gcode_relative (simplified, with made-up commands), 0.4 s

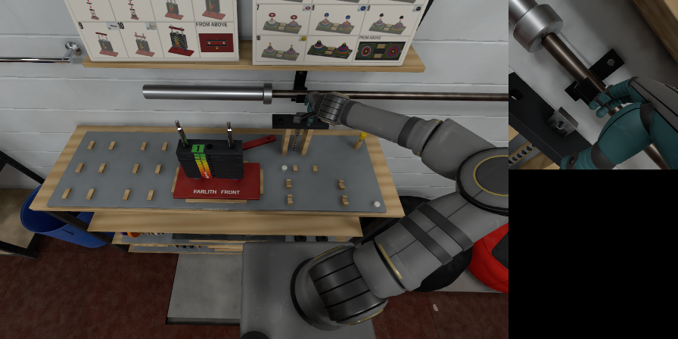R 574 -16 258, 25 0 -97, 97 -2 25, 61, tips 13 2 105, 18 77 106, 4 76 105. Base. Head 0 57. Camera 14 163 787, 54 0 -84, 0 -100 0

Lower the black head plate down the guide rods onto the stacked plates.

G91 G1 X20.5 Y7.4 Z-20.9 A0.0 B0.2 C0.1 S31.3
M100 (thumb) 0.1 10.2 0.1
M100 (index) 0.0 -10.0 0.1
M100 (middle) 0.0 -6.6 0.0
